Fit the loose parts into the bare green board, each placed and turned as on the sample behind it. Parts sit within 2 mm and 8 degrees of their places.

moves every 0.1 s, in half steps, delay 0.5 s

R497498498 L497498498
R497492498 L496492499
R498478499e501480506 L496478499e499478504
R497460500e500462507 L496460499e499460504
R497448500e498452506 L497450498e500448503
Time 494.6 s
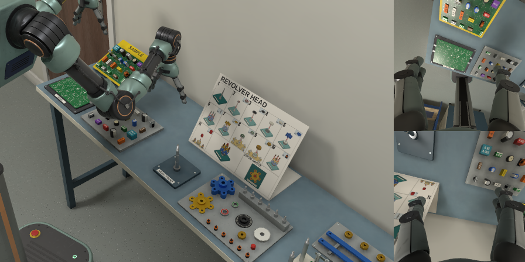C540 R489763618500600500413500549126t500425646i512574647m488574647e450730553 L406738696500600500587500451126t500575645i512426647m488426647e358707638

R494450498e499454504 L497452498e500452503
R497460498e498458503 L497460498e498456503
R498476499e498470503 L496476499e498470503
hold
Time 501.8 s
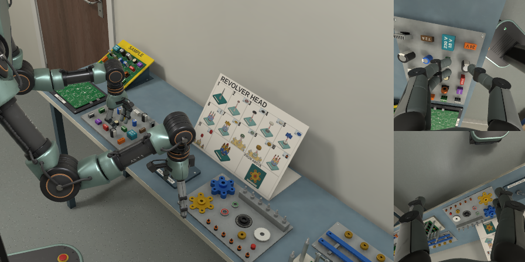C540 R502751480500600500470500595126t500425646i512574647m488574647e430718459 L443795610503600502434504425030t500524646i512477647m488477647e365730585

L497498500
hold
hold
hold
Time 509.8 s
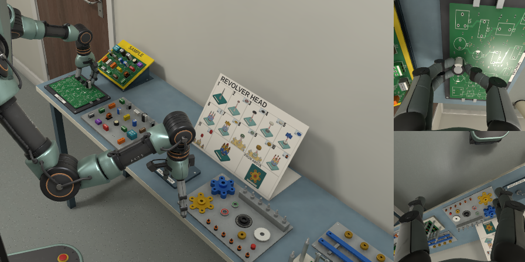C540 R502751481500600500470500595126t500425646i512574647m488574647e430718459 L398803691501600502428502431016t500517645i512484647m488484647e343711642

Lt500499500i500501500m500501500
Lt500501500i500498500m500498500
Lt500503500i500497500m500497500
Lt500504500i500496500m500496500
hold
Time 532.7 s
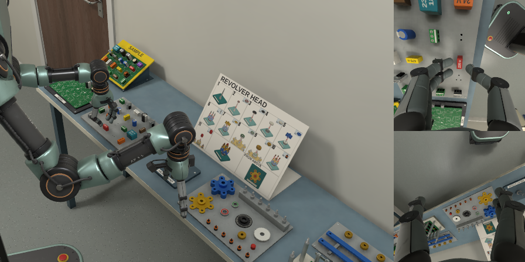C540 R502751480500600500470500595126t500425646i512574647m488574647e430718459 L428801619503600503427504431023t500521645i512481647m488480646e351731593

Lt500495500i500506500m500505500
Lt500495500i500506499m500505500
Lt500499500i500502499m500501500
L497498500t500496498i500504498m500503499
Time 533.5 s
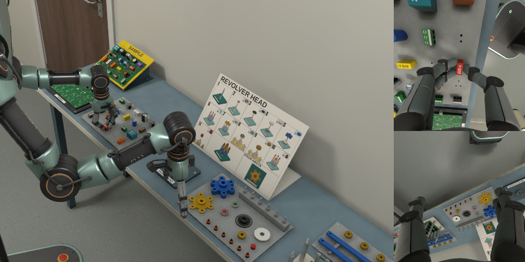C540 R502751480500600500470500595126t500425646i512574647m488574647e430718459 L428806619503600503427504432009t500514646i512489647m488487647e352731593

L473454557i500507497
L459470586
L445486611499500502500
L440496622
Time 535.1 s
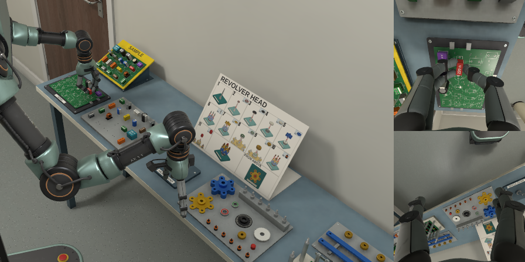C540 R502751481500600500470500595126t500425646i512574647m488574647e430718459 L403801672502600502427503432007t500513645i512489647m488488646e336715635

hold
hold
L500498497
hold
L500496497
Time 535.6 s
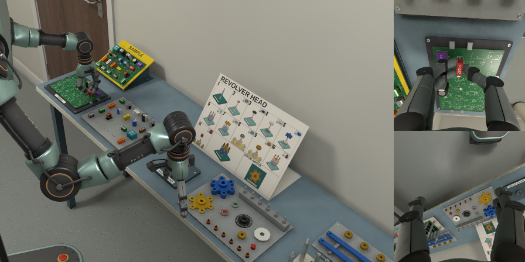C540 R502751481500600500470500595126t500425646i512574647m488574647e430718459 L403803672502600502427503432007t500513645i512489647m488488646e337715635

hold
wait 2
L498506499500494500500
L498512499500490500500
L500510497500492500500
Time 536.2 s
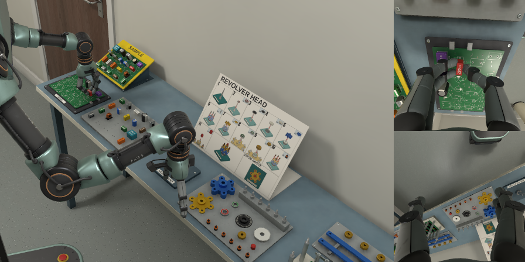C540 R502751481500600500470500595126t500425646i512574647m488574647e430718459 L404802672502600502427503432007t500513645i512489647m488488646e337715635

L500506497
L500502500
L499500502
L496500502
L494500501
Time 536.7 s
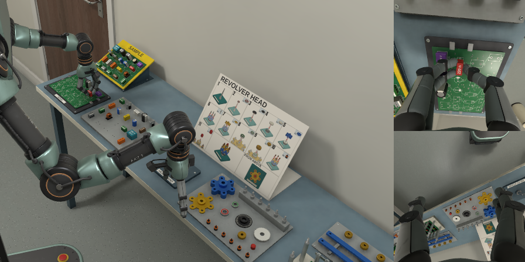C540 R502751481500600500470500595126t500425646i512574647m488574647e430718459 L404804672502600502429503429007t500513645i512489647m488488646e338716634

L494500498
L498500496
L500502497
hold
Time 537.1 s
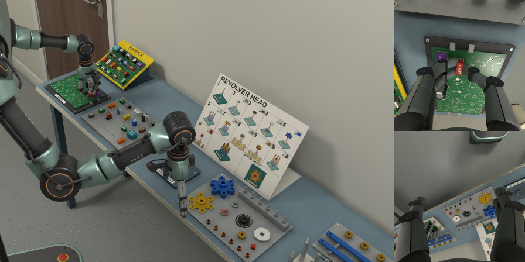C540 R502751481500600500470500595126t500425646i512574647m488574647e430718459 L404805672502600502430502428007t500513645i512489647m488488646e339716634

L500500500
hold
L498500499
hold
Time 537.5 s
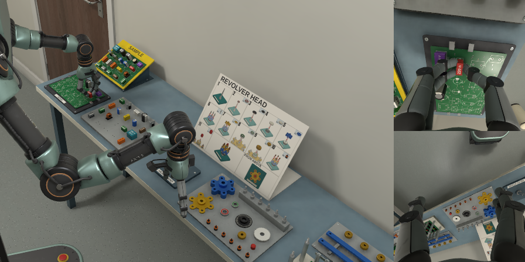C540 R502751481500600500470500595126t500425646i512574647m488574647e430718459 L403805672502600502430502428007t500513645i512489647m488488646e338717634

hold
L498498499
Lt500496498i500504499m500503499
Lt500499500i500501500m500501500
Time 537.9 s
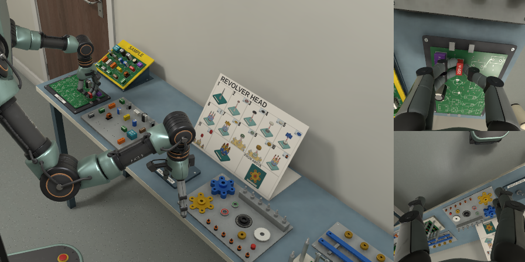C540 R502751481500600500470500595126t500425646i512574647m488574647e430718459 L404806672502600502430502428007t500513645i512489647m488488646e339717633

Lt500502500i500498500m500498500
Lt500503500i500497500m500497500
Lt500503500i500496500m500496500
hold
Lt500502500i500497500m500499500
hold
L498494499
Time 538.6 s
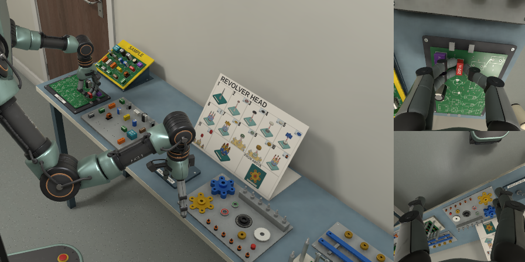C540 R502751481500600500470500595126t500425646i512574647m488574647e430718459 L403806672502600502430502428010t500515646i512487647m488486647e339717633

L498486499
L500472497500498500500t500501500i500499500m500499500
L506458492500494500500
L521458478500484500500t500502500i500498500m500498500
L543472459500468500500t500501500
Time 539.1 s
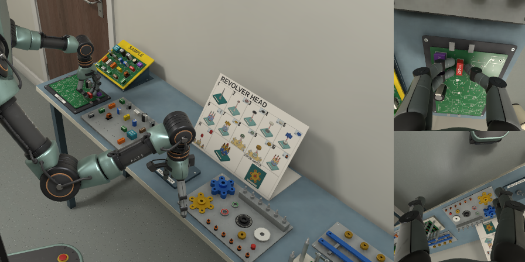C540 R502751481500600500470500595126t500425646i512574647m488574647e430718459 L404806672502600502430502428017t500518646i512483647m488483647e339717633

L568486438500452500500t500501500
L588494421500438500500m500499500
L599496409501430498500
L602498406503426500500
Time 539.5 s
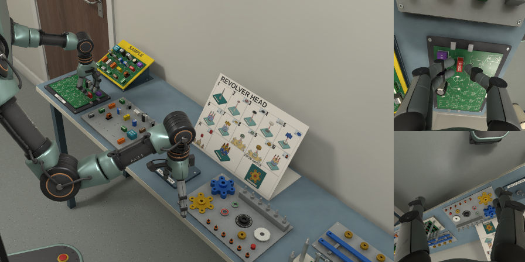C540 R502751481500600500470500595126t500425646i512574647m488574647e430718459 L404801671502600502432503427018t500518646i512483647m488483647e337715635

L601498408502426501500
L603496407500426500500
L602498409501426498500
L602498409501426498500
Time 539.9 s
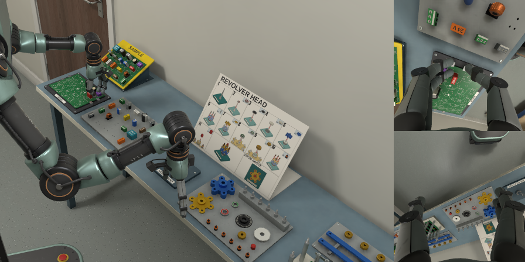C540 R502751481500600500470500595126t500425646i512574647m488574647e430718459 L417797660501600502458503409021t500520646i512481647m488481647e345721628

L598498411500430500500
L589498419502436501500
L567506440503450500500
L544514460501466498500
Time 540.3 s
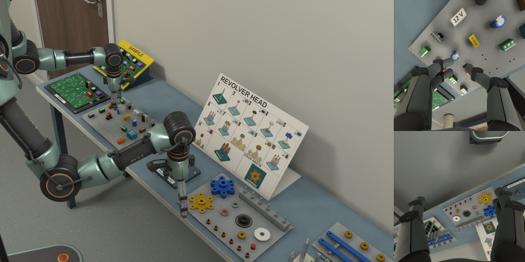C540 R502751481500600500470500595126t500425646i512574647m488574647e430718459 L441797639499600503515503401021t500520646i512481647m488481647e370727607

L520518480498482499500
L506514492498492499500
L498508499
hold
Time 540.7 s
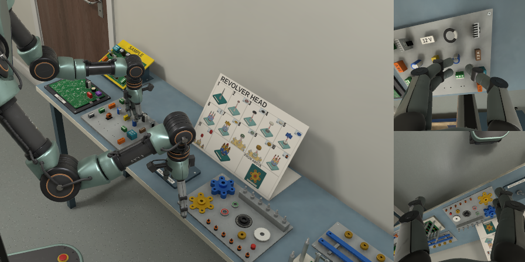C540 R502751480500600500470500595126t500425646i512574647m488574647e430718459 L459797624497600503555504417021t500520646i512481647m488481647e385724598

hold
hold
L496498502
hold
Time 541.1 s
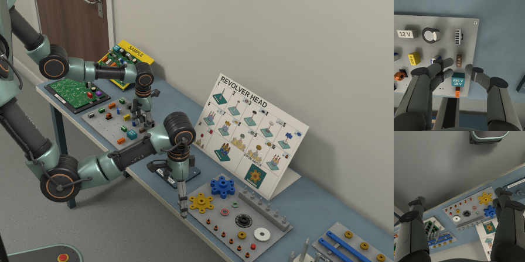C540 R502751480500600500470500595126t500425646i512574647m488574647e430718459 L465801618497600503568504427021t500520646i512481647m488481647e393720596

L495498504
L495498504
hold
hold
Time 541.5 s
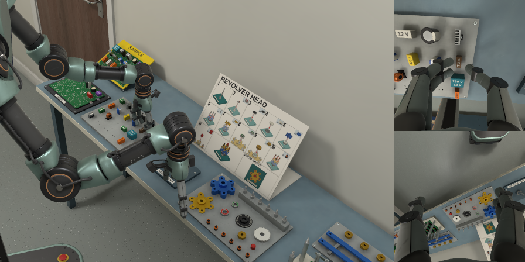C540 R502751480500600500470500595126t500425646i512574647m488574647e430718459 L465801618497600503568504427021t500520646i512481647m488481647e393720596

hold
hold
hold
hold
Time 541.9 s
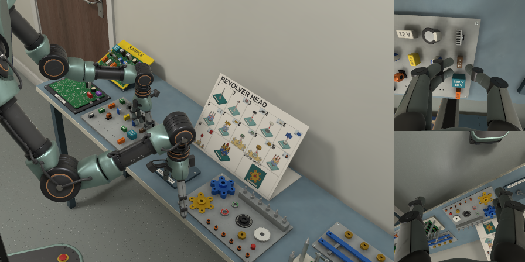C540 R502751480500600500470500595126t500425646i512574647m488574647e430718459 L465801618497600503568504427021t500520646i512481647m488481647e392720596

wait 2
L497508500
L498518499
L497524500
L499524502t500495500i500505500m500505500
L499518502t500494500i500506500
L498510499i500506500m500505500
Lt500494500i500506500m500506500
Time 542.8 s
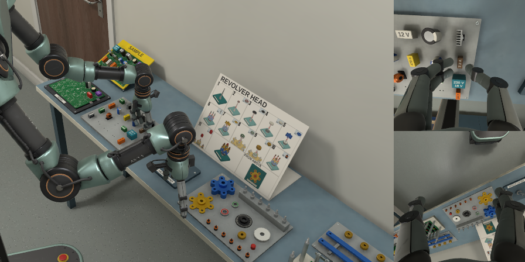C540 R502751480500600500470500595126t500425646i512574647m488574647e430718459 L465802618497600503568504427021t500520646i512481647m488481647e393720596

L496500499t500494500i500506500m500506500
Lt500499499i500502499m500501499
Lt500496498i500504498m500503498
Lt500492496i500506497m500505497
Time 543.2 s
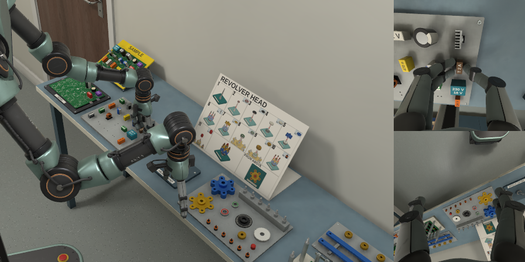C540 R502751480500600500470500595126t500425646i512574647m488574647e430718459 L465807618497600503568504427013t500515646i512485647m488485647e395719597

Lt500490496i500507497m500507498
L500498500
Li500507497m500507498
hold
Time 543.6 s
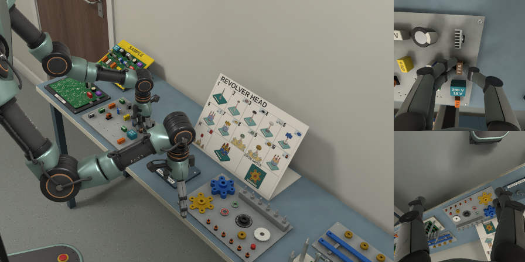C540 R502751480500600500470500595126t500425646i512574647m488574647e430718459 L465807618497600503568504427009t500514646i512488647m488487647e395719597

hold
L498490499
L496478499
L486460505500506500500
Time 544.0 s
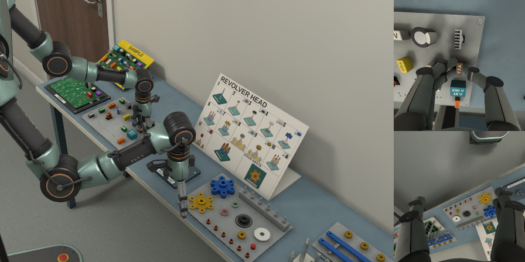C540 R502751480500600500470500595126t500425646i512574647m488574647e430718459 L465807618497600503568504427007t500513646i512488647m488488647e395718598

L472448514500512500500
L447452531500528500500
L421468546500542500500
L399484560500552500500
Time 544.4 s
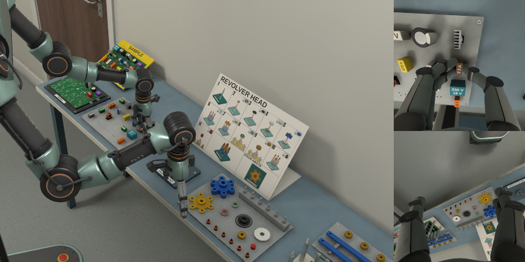C540 R502751480500600500470500595126t500425646i512574647m488574647e430718459 L466806618497600503568504427007t500513646i512488647m488488647e395718597

L390494565500558500500
L386500567499562502500
L383500568499564502500
L383500568497562500500
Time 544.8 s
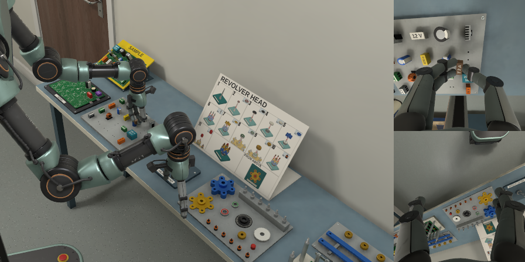C540 R502751480500600500470500595126t500425646i512574647m488574647e430718459 L458797622498600504557504418007t500513646i512488647m488488647e386723597

L384500566497562500500
L387498566500562500500
L384498566500564500500
L384498566499564502500
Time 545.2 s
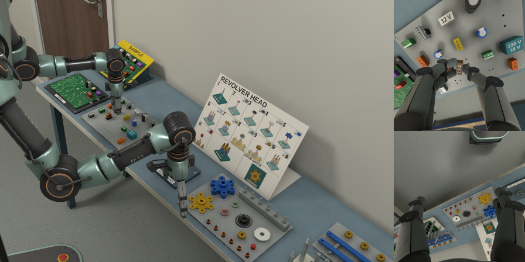C540 R502751480500600500470500595126t500425646i512574647m488574647e430718459 L436796635499600504519504402007t500513646i512488647m488488647e364729605

L388500564499560502500
L395506562500558500500
L408512554500550500500
L435522537499536502500
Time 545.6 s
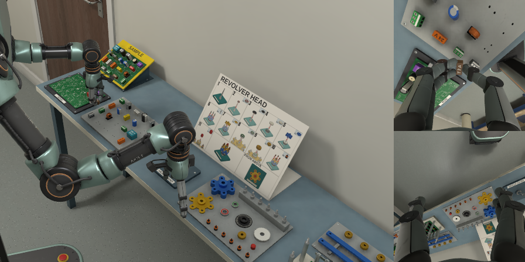C540 R502751481500600500470500595126t500425646i512574647m488574647e430718459 L409796651501600503469503405007t500513646i512488647m488488647e334721624

L463530520499520502500
L482526507500508500500
L493518500
L498506499
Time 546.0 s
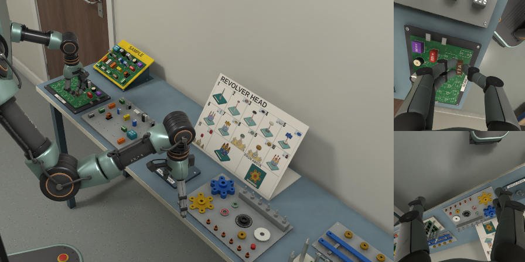C540 R502751481500600500470500595126t500425646i512574647m488574647e430718459 L390797662502600502437503423007t500513646i512488647m488488647e321709636

hold
hold
hold
hold
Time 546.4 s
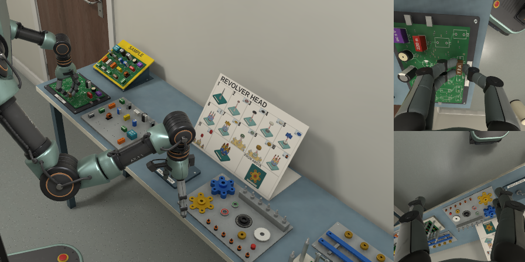C540 R502751481500600500470500595126t500425646i512574647m488574647e430718459 L383803666501600502427502432007t500513646i512488647m488488647e318705638

hold
L500498497
hold
L500498497
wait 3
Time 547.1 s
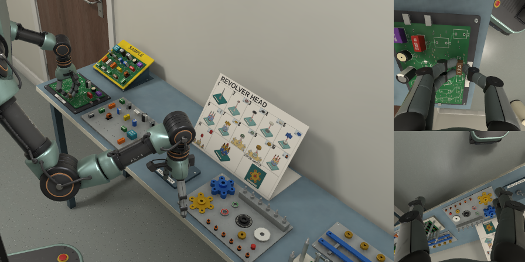C540 R502751481500600500470500595126t500425646i512574647m488574647e430718459 L383803666501600502427502431007t500513646i512488647m488488647e319705638

L498504499500498500500
L498510499500494500500
L500510497
L500506497
L500502500
hold
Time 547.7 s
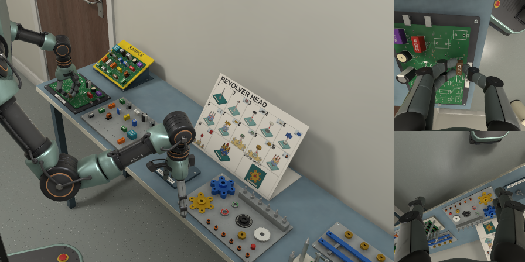C540 R502751481500600500470500595126t500425646i512574647m488574647e430718459 L383803666501600502427502431007t500513646i512488647m488488647e319706638

L496500502
hold
L494498498
L496498495
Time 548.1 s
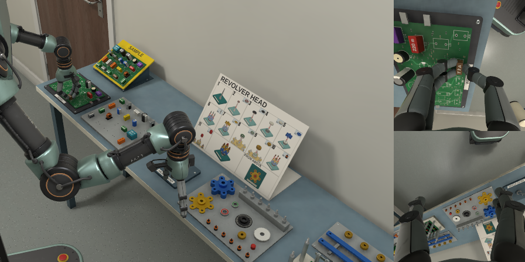C540 R502751481500600500470500595126t500425646i512574647m488574647e430718459 L383805666501600502429502430007t500513646i512488647m488488647e320707636

L498502496
L501504498
hold
hold
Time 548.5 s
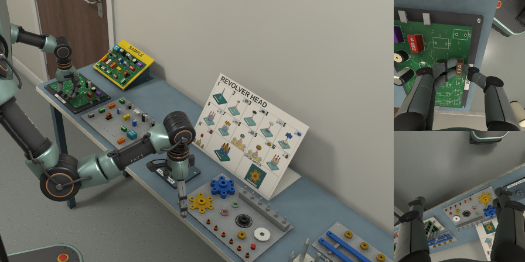C540 R502751481500600500470500595126t500425646i512574647m488574647e430718459 L383806666501600502429502430007t500513646i512488647m488488647e319707636

hold
Lt500495498i500503499m500504498
Lt500500499i500501500m500501500
Lt500502500i500499500m500498500
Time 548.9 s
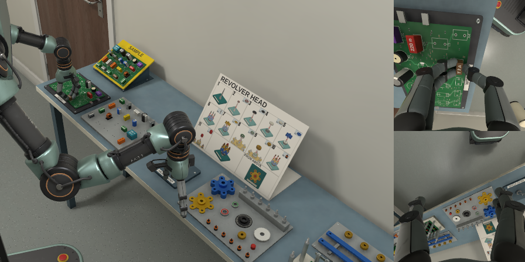C540 R502751481500600500470500595126t500425646i512574647m488574647e430718459 L383806666501600502429502430007t500513646i512488647m488488647e320708636

Lt500503500i500497500m500497500
Lt500503500i500496500m500496500
Lt500503500
hold
